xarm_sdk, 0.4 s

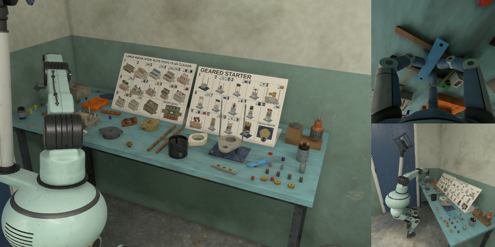R 456 511 12, 0 0 -100, 100 0 0, 27, tips 0 -26 133, 14 8 133, -19 11 133. Base. Camera -833 -809 783, 82 38 -44, 43 -91 1
arm.set_servo_cartesian([456.3, 511.3, 11.9, -179.8, 0.1, 90.3])
arm.set_gripper_position(161)
arm.move_thumb(0.0, -25.7, 133.1)
arm.move_index(14.0, 8.3, 133.2)
arm.move_middle(-19.4, 11.2, 132.8)
base.move(0.0, 0.0, 0.0)

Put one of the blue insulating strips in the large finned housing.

arm.set_servo_cartesian([456.3, 511.4, 11.7, -179.8, 0.1, 90.3])
arm.set_gripper_position(48)
arm.move_thumb(0.0, -20.6, 131.1)
arm.move_index(10.7, 5.9, 130.1)
arm.move_middle(-13.5, 8.3, 129.8)
